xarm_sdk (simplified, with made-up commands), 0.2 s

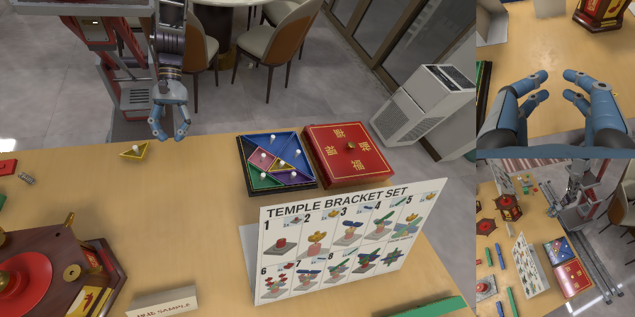R 547 225 123, 72 -12 -69, -17 -99 -1, 23, tips 18 -19 146, 18 20 147, -18 20 146, -18 -20 146. Base. Camera 955 274 623, -51 21 -83, 21 97 11
arm.set_servo_cartesian([546.8, 225.4, 122.7, -179.3, -46.5, -10.2])
arm.set_gripper_position(152)
arm.move_thumb(18.4, -19.0, 146.2)
arm.move_index(18.4, 19.6, 146.7)
arm.move_middle(-18.4, 19.6, 146.2)
arm.move_ring(-18.4, -19.7, 146.3)
base.move(0.0, 0.0, 0.0)

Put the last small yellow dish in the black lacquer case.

arm.set_servo_cartesian([529.4, 171.3, 120.7, -179.6, -46.1, -18.0])
arm.set_gripper_position(154)
arm.move_thumb(18.4, -19.1, 146.2)
arm.move_index(18.4, 19.9, 146.8)
arm.move_ring(-18.4, -19.1, 146.4)
